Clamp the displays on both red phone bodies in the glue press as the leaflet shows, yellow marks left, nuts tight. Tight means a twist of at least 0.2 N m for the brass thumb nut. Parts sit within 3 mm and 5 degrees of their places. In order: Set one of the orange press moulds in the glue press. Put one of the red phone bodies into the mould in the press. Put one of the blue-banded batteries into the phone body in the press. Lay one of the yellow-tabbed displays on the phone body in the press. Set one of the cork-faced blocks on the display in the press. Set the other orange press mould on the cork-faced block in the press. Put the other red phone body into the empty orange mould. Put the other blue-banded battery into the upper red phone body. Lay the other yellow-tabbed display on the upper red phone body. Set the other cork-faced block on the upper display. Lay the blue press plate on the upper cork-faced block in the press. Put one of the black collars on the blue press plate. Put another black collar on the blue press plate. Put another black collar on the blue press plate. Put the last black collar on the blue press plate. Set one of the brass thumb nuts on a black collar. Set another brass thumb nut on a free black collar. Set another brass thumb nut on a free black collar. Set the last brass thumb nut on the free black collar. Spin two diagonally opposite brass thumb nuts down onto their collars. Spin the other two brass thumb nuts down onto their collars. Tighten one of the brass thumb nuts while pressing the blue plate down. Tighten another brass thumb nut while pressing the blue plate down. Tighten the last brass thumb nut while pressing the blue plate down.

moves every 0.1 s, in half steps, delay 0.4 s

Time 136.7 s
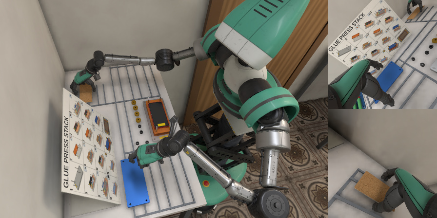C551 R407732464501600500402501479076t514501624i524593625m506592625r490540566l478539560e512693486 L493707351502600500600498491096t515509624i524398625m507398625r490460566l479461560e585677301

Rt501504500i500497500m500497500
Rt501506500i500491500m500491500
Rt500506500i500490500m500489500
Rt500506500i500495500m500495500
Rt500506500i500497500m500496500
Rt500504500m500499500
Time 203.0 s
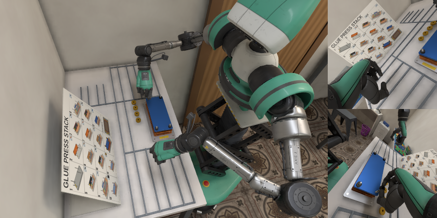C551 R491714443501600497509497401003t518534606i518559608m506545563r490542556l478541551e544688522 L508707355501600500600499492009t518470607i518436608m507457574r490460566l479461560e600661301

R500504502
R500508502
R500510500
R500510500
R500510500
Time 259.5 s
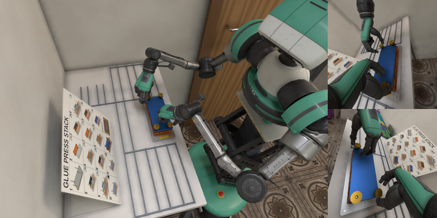C551 R491716441500600499463500407041t511517624i524573625m506573625r490540566l478539560e568702484 L516716404500600500575500433041t524483625i523427625m506427625r490460566l478461560e579683318

R486498477t501510499 L486500518t496492499
R479498484t498511499 L492500521t499490499
R475500493t496511499 L499500524t502489499
R473500503t494507499 L509500524t506489500
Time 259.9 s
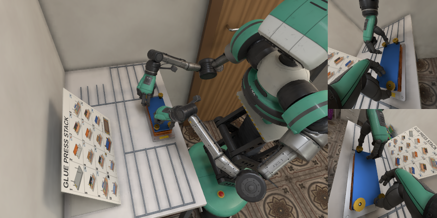C551 R493717437501600500463500407044t517514625i524573625m506573625r490540566l478539560e570703484 L511716403500600500575500433048t515489625i523427625m506427625r490460566l478461560e578682319

R475500513t492503499 L518500522t508489500
R482500521t491499500 L525500517
R491500525t492495501 L531500510t512497501
R501500525t495493501 L533500500t512503501
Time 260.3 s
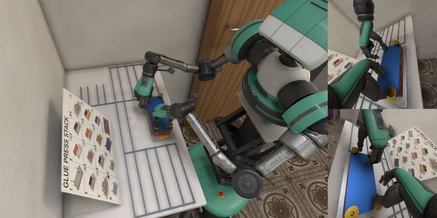C551 R489716434501600500463500407033t522525624i524573625m506573625r490540566l478539560e567703480 L510716407500600500575500433041t506483624i523427625m506427625r490460566l478461560e576682322

R510500522t497492501 L527502487t510509502
R517500518t500492501 L517504477t507513502
R522498511t502494501 L510504471t504517503
R524500513t504497501 L511506467t499519503
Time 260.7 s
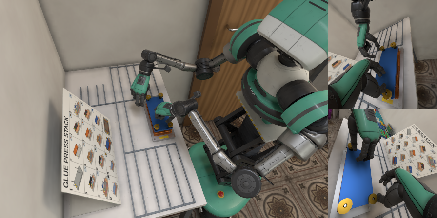C551 R485717438501600499463500407031t512527623i524573625m506573625r490540566l478539560e565701481 L513715409500600500574500433025t512467622i523427625m506427625r490460566l478461560e576683322

R521502518 L513506466t497518503
R512502513t503501500 L509504477t492511501
Rt502502499 Lt493499500
R500500502 L502500500t494494499
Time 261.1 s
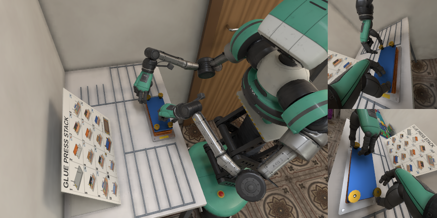C551 R489717442500600499463500407039t511519624i524573625m506573625r490540566l478539560e568702484 L516715406500600501575500433030t526472623i523427625m506427625r490460566l478461560e579684319

hold
hold
hold
R504482501 L496482499
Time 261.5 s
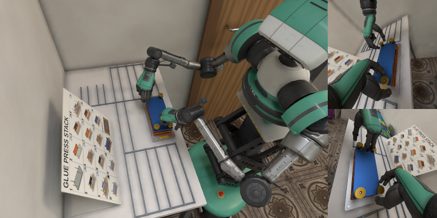C551 R491717443500600499463500407038t515520624i524573625m506573625r490540566l478539560e570703485 L518716401500600500575500433043t517485625i523427625m506427625r490460566l478461560e582684315

R513464505 L486466497e484480499
R545464511 L457464489
R572478516 L430478482
R570500518 L432498484
R550516514e549516508 L451516488500502500500
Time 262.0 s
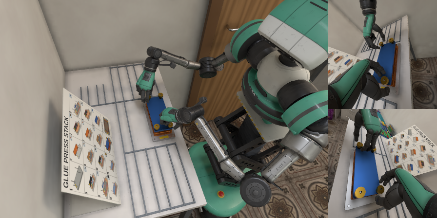C551 R492716444501600500463500407038t515520624i524573625m506573625r490540566l478539560e570702486 L518715402500600500575500433039t515480624i523427625m506427625r490460566l478461560e581683316

R529528508e535514499 L473526493
R512528502 L489528496
R502518500 L498518500
R500506500
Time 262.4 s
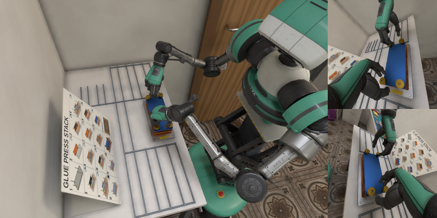C551 R503711447500600500463499407038t515520624i524573625m506573625r490540566l478539560e578704490 L506711399501600500574500433039t515480624i523427625m506427625r490460566l478461560e576679318

hold
hold
R499498485 L489500506
R499498473 L478498510
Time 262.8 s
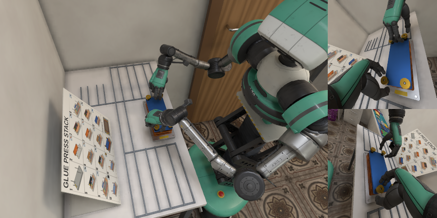C551 R507716447500600499463500407038t515520624i524573625m506573625r490540566l478539560e584706489 L502715398501600500574500433039t515480624i523427625m506427625r490460566l478461560e576680319

R503498472 L475498505
R509498477 L476498499t500499500
R507500475t501505500 L477498504t500496500
R499500473 L478498510t500494500
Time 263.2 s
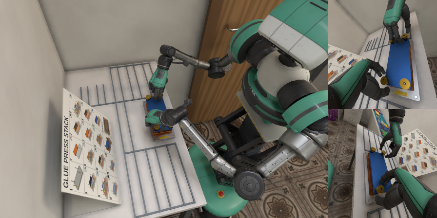C551 R507716446501600499463500407038t515520624i524573625m506573625r490540566l478539560e583706489 L502716398501600500574500433039t515480624i523427625m506427625r490460566l478461560e575680320

R488500477t501509500 L482500517t500491500
R481500482t499511500 L489500522t502490499
R477500493t496511499 L499500526t504489499
R473500501t493509499 L507500528t507490499
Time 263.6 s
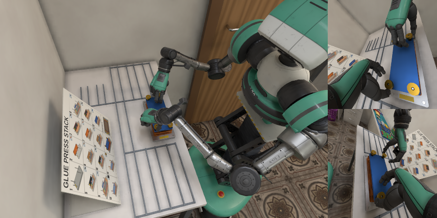C551 R508716442501600500463500407044t515514624i524573625m506573625r490540566l478539560e583707488 L497716399501600500574499433044t515486625i523427625m506427625r490460566l478461560e573679323

R475500511t492504499 L517500526t509493500
R480500520t491499500 L525500519t510498500
R489500524t493495500 L527502505t509503501
R499500526t494492501 L527502495t506506501
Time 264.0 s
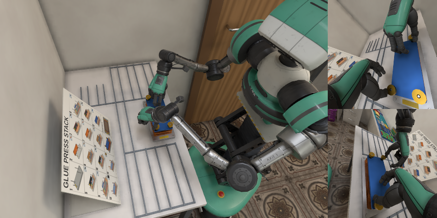C551 R506716437501600500463500407035t522523625i524573625m506573625r490540566l478539560e580707486 L494716402500600500574500433039t509480624i523427625m506427625r490460566l478461560e571679326

R508500524t497490501 L521502486t502508502
R514500521t500489502 L514500480t499509502
R520500512t502490501 L505500476t497508501
R524500505t504494501 L496500477t496507500
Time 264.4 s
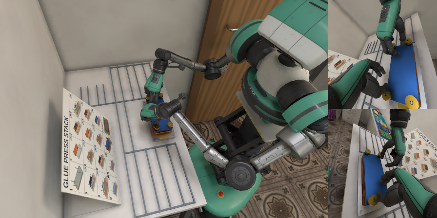C551 R502716440501600500463500407027t514530623i524573625m506573625r490540566l478539560e577706486 L497715406500600500574500432028t516470623i523427625m506427625r490460566l478461560e571680327

R524500494500500498500t505497500 L486500477t495506500
R519500487t504501500 L479498482t494503500
R512500480t504503500 L477498493t494499500
R504500478t503505500e501506486 L477500504t495497500
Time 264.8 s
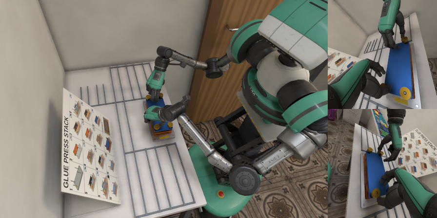C551 R504716444500600499463500407039t509519624i524573625m506573625r490540566l478539560e580706489 L501716403500600500574500433036t522478625i523427625m506427625r490460566l478461560e574680323

R496500479t502507500 L479498512t497496500
R488500479t501509499 L484498517t499494499
R481500482t499510499 L491500523t502492499
R476498489t496511499 L499502524t504493499
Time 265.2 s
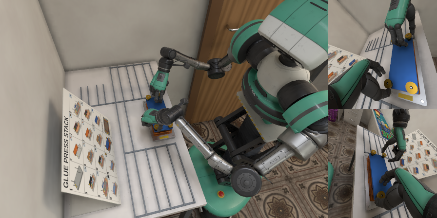C551 R508716442501600500463500407044t514514625i524573625m506573625r490540566l478539560e583707489 L498716399501600500574500433044t516485625i523427625m506427625r490460566l478461560e573680323

R473498501 L509500524t506493500
R475500513t492504499 L518500522t508494500e500500500
R482500521t491499500 L525502517t509497501e505502493
R489500526t492495500 L531502510e508504489
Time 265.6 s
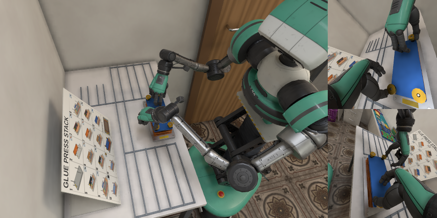C551 R507716438502600500463500407041t521517625i524573625m506573625r490540566l478539560e581707486 L494716402501600500574500433042t509483624i523427625m506427625r490460566l478461560e571679326

R499500526t494492501 L531502498t510507502
R508500524t497490501 L525504487t509511502
R515502519t500489502 L517504477t506514502
R522502513t502489502 L507502473t501514502
